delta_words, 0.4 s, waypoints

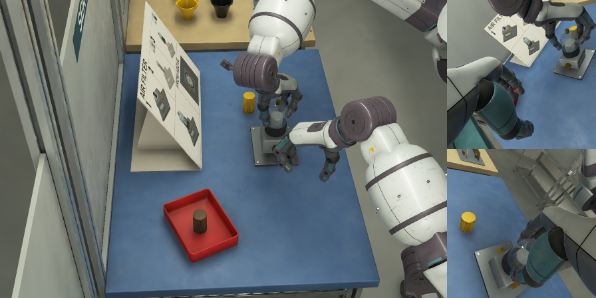R 152 1154 1272, -1 100 1, 72 0 69, 47, tips 21 24 153, 31 91 154, 5 92 154. L 204 1065 994, 1 100 -1, 87 -1 -50, 60, tips 21 -18 153, 30 -99 154, 6 -98 154. Camera 2126, 1 71 70, 100 -1 0

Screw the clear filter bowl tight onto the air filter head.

R up 1 cw 4 open 4t500497500i499502500m500503500 L right 0 tipaway 0 open 1t500500500i500499500m500500500
